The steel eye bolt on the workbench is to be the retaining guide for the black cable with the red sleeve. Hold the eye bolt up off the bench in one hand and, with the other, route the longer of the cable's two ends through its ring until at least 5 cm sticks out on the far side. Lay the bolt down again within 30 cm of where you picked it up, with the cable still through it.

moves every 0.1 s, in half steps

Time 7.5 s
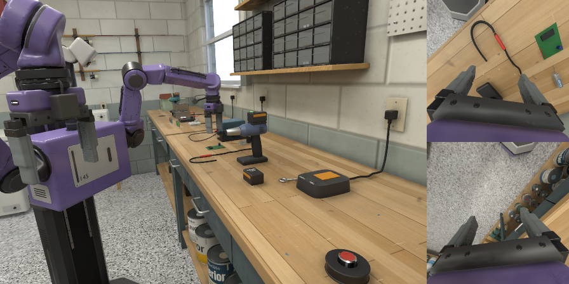C514 R436535351500600500545500589094e363508380 L499563546500600500545500589094e423496512

L500500500500500500495
L496488490502510502500
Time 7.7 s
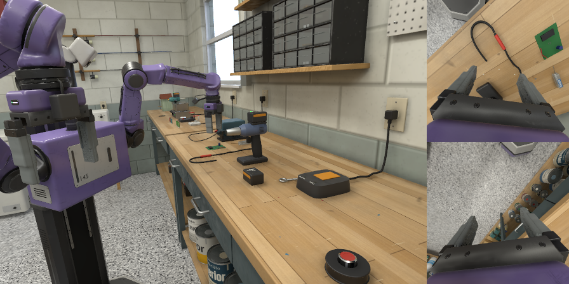C514 R436535351500600500545500589094e363508380 L499563546500600500545500589089e423496512

L490468472504526506495
L488444446508550512500
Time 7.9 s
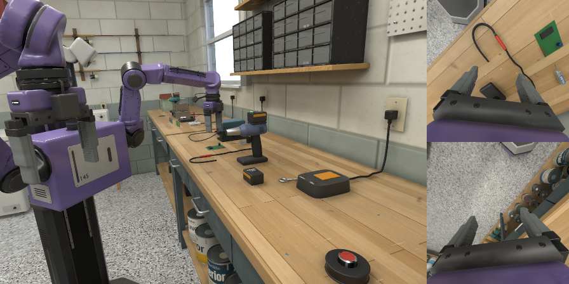C514 R437535351500600500545500589094e363508380 L498560544498600502552500585084e422496512

L492428422512570516495
L506428408518584518500e494504484
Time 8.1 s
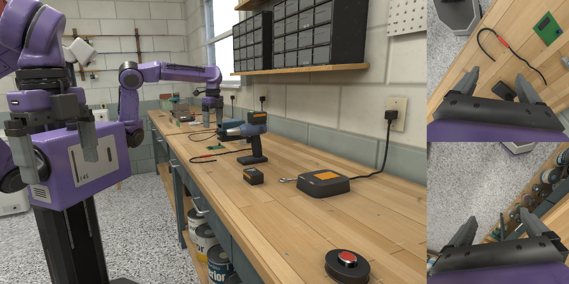C514 R436535351500600500545500589094e363508380 L497553537494600507570499571079e420495512

R500500500 L522438402522590516496e508512480
L538454400522590514500e522512488
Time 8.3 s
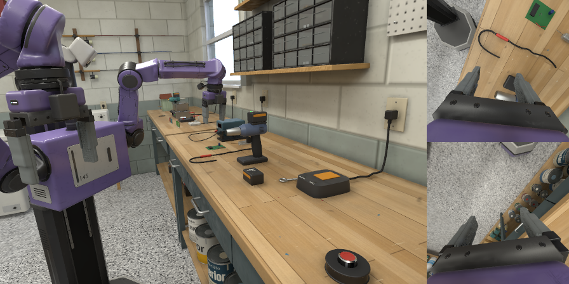C514 R436536351500600500545500589094e363508380 L499548528492598516587499549075e420496510

L552468400522590512495e534514496
L564482404524586508500e544514500
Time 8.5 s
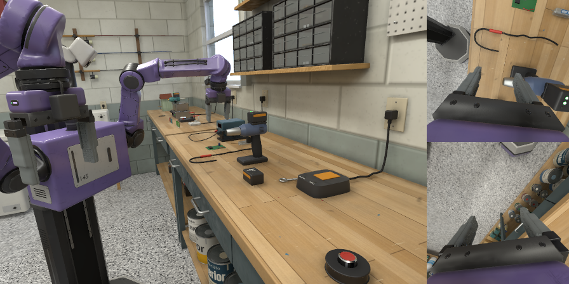C514 R436536351500600500545500589094e363508380 L504545519494597524597500524070e423497509

L576494406524584504495e552522494
L584506406524582498500e556526494
